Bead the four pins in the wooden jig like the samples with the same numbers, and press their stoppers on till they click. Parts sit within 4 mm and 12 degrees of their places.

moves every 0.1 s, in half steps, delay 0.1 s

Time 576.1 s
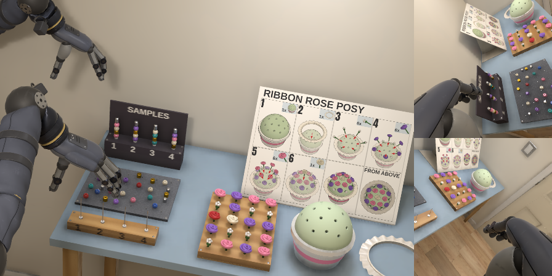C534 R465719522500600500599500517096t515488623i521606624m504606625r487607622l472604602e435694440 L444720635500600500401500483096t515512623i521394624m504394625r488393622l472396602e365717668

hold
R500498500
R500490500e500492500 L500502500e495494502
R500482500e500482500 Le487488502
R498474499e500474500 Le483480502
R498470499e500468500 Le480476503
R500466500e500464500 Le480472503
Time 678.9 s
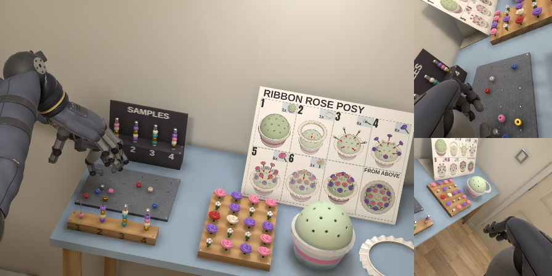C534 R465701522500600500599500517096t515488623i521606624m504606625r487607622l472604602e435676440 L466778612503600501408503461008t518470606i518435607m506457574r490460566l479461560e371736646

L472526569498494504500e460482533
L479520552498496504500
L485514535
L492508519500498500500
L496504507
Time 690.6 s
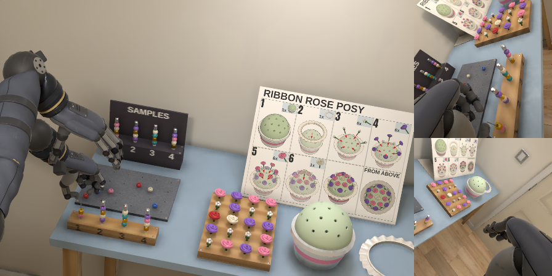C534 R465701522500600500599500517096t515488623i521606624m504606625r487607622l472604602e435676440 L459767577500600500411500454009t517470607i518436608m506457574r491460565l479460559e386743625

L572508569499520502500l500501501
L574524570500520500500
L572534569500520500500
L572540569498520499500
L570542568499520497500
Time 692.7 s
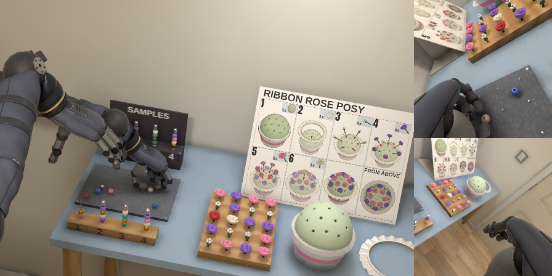C534 R465701522500600500599500517096t515488623i521606624m504606625r487607622l472604602e435676440 L497790612500600500400500492007t517469606i518437607m506457573r490460565l479461559e395733629

L498506499t500497500r500500501
Li500505500
Lt500502500i500501500
Lt500501499i500502499m500499498r500500498l501500499
Li500501499m500500497r500500497l500500498
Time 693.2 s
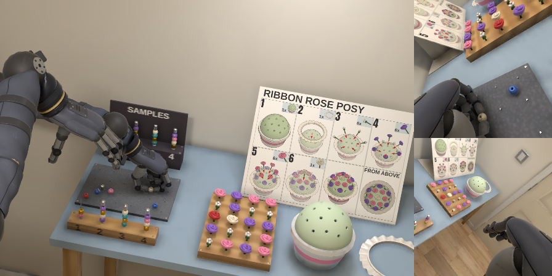C534 R465701522500600500599500517096t515488623i521606624m504606625r487607622l472604602e435676440 L497791612500600500400500492003t517467607i518441608m506457574r490460566l478460560e395733629

L500498500t501497499i501502500m500500497l500500497e503494506
L498480499500498500500i500502500m500500497r500500497
L496456495500496500500m500500497l501500498
L474442477500492500500i500502499r500499498l501500498
L450442457500490500500m500500498
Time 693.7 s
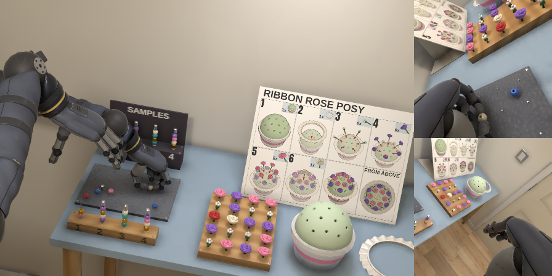C534 R465701522500600500599500517096t515488623i521606624m504606625r487607622l472604602e435676440 L496785611500600500401500490003t518467606i518441608m506457569r490460562l479460556e393732632

L432450441500490500500r500499499
L426456435499490502500
L423460431499490502500
L423460431499490502500
L423464429501490503500e489514492
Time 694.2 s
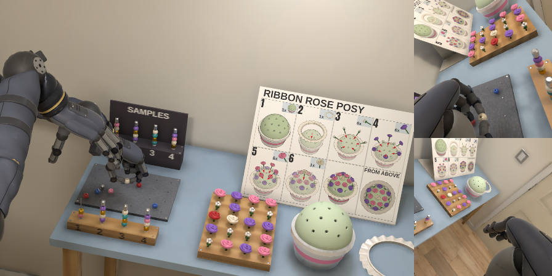C534 R465701522500600500599500517096t515488623i521606624m504606625r487607622l472604602e435676440 L476771593501600500402501479002t518466606i518441608m507457568r490459561l479460555e386737634

L423470429501490503500e494516485
L425482432499490502500e494520478
L431496438499490502500
L451506455499490502500
L470514472501492503500
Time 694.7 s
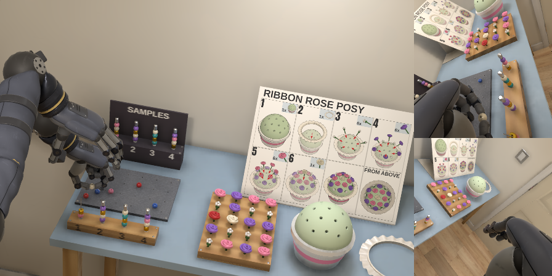C534 R465701522500600500599500517096t515488623i521606624m504606625r487607622l472604602e435676440 L459767577501600500404501471002t518466606i518441608m507457568r490459561l479460555e383742629

L487514486
L496510495
hold
hold
hold
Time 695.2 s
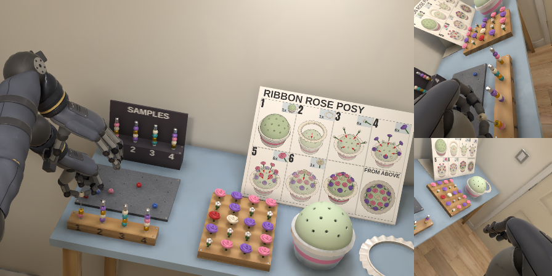C534 R465701522500600500599500517096t515488623i521606624m504606625r487607622l472604602e435676440 L456770575500600500405500468002t518466606i518441608m507457568r490459561l479460555e383744628

L500504500
L500510500
L498516499
L497520501
L499534502
L500546500
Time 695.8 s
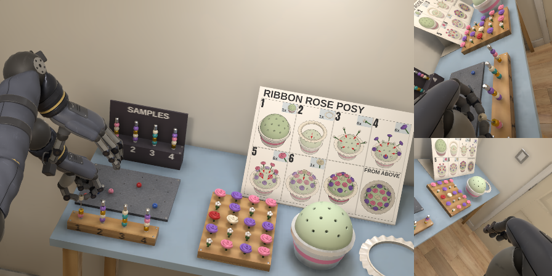C534 R465701522500600500599500517096t515488623i521606624m504606625r487607622l472604602e435676440 L456773575500600500405500469002t518466606i518441608m507457568r490459561l479460555e381745627

L500536500t500499500i500501500
L500518500t500501500i500499500
L500506500t500503501i500498500
Li500498500
Lt500502500
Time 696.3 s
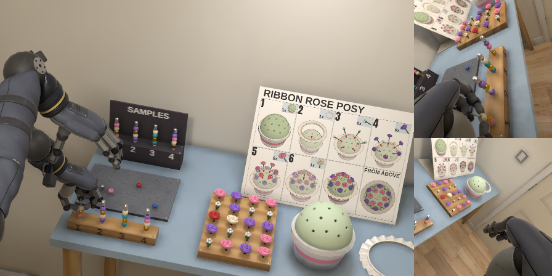C534 R465701522500600500599500517096t515488623i521606624m504606625r487607622l472604602e435676440 L456780575500600500405500469005t518468607i518440608m507457568r490459561l479460555e379746627

Lt500500499i500498500m500500502r500500502l500500502
L500496500t500501500i499497500m500500504
L500478500500494500500t500501500m500500505r500501503l500500503
L499456502500488500500r500500502e518492496
L505434512500484500500m500500502r500500502l500500502e527486496
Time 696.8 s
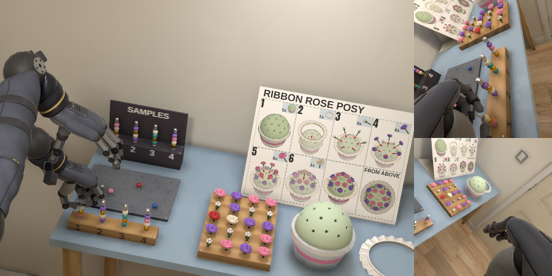C534 R465701522500600500599500517096t515488623i521606624m504606625r487607622l472604602e435676440 L456775575500600500407500464009t518470607i518436608m507457573r490460564l479460558e381746626

L513430527500480500500m500500501r500500502e528482499
L525464555500478500500m500500501e514484512
L535508578500478500500l500501501
L537542588500476500500
L535558583500476500500
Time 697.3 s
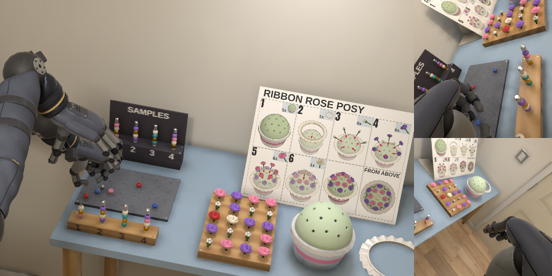C534 R465701522500600500599500517096t515488623i521606624m504606625r487607622l472604602e435676440 L463771591500600500415500447009t518470606i518436608m507457574r490460566l478461560e383743630

L531560573500478500500
L527554563501478498500
L520540547501482498500
L514528533501486498500
L508516518
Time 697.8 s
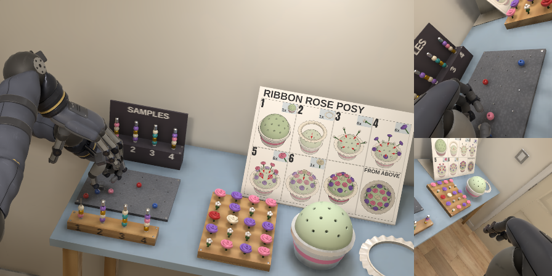C534 R465701522500600500599500517096t515488623i521606624m504606625r487607622l472604602e435676440 L469784606500600500427500432009t518470606i518436608m507457574r490460566l478461560e381743630

L502506508
hold
L500500500
hold
hold
L504518497
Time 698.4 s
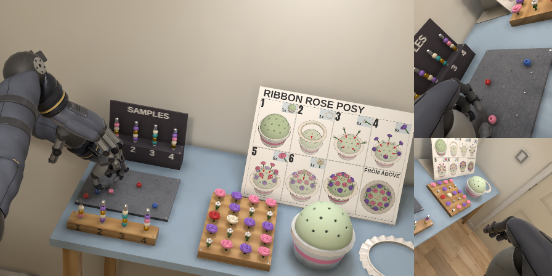C534 R465701522500600500599500517096t515488623i521606624m504606625r487607622l472604602e435676440 L470784607500600500427500432009t518470606i518436608m507457574r490460566l478461560e381744630

L506534497t500499500i500501500e504502493
L505534498t500497499i501503499m500500499r500500499l501499498
L503520499500498500500t500497500i501504500m500500501r499500500l501500500
L498512499t500496500i501505500r500500501
L500506500i500505500r500500501
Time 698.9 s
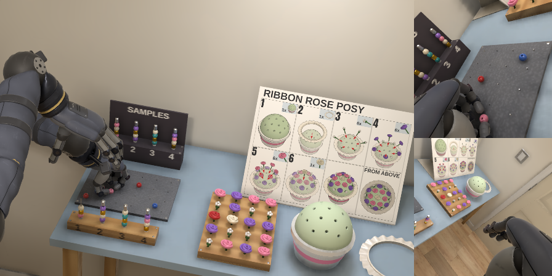C534 R465701522500600500599500517096t515488623i521606624m504606625r487607622l472604602e435676440 L471791606500600500427500431005t518468606i518439608m507457574r490460566l479461559e381744628

Lt500497500
Lt500500499i500501499m500500499r500500499l500500499
Li500501499m500500497r500500497l500500498
Lt500499499i500503499l500500497
L498500499t500498499m500500497r500500497
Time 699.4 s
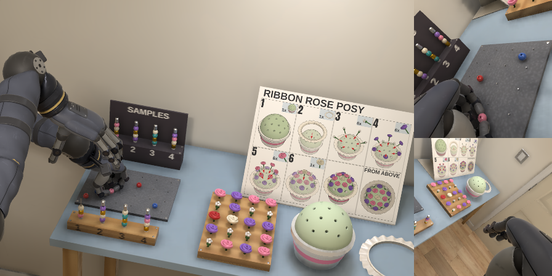C534 R465701522500600500599500517096t515488623i521606624m504606625r487607622l472604602e435676440 L471791606500600500427500431003t518467606i518441607m507457573r490460565l479461558e381744628

L498482499500502500500m500500497r500500497l500499498
L497462496500504500500r500499498
L490442481500506500500m500499498r500499498l500499498
L479436459500508500500
L473434440500508500500
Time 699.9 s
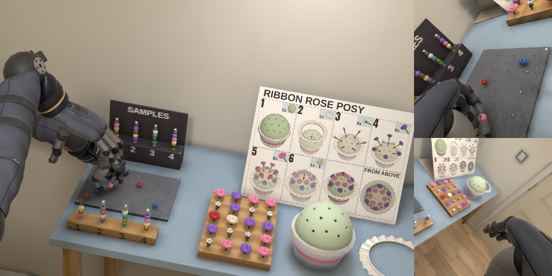C534 R465701522500600500599500517096t515488623i521606624m504606625r487607622l472604602e435676440 L469782603500600500425500434002t518466606i518442608m507456569r490459561l478460555e381743630

L468438428500506500500e518498484
L464446424501506503500
L464454424501508503500
L466470425500508500500
L466488432500506500500
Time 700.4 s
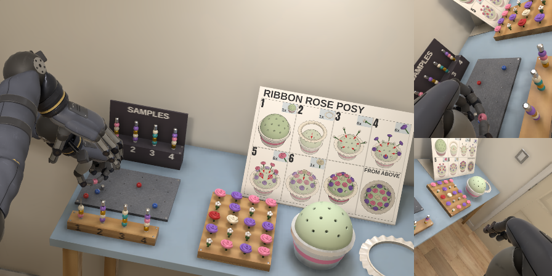C534 R465701522500600500599500517096t515488623i521606624m504606625r487607622l472604602e435676440 L460768584500600500421500439003t518466606i518442608m507456569r490459561l478460555e386744623

L475506450499506502500
L487514470499506502500
L493514487
L499508497
hold
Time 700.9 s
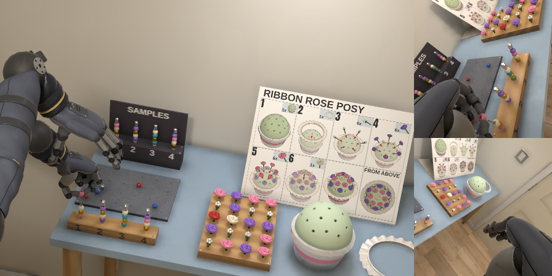C534 R465701522500600500599500517096t515488623i521606624m504606625r487607622l472604602e435676440 L456769575500600500418500442003t518466606i518442608m507456569r490459561l478460555e385746619

L500500500
L500500500
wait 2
L500504500
L498510499
L498514499
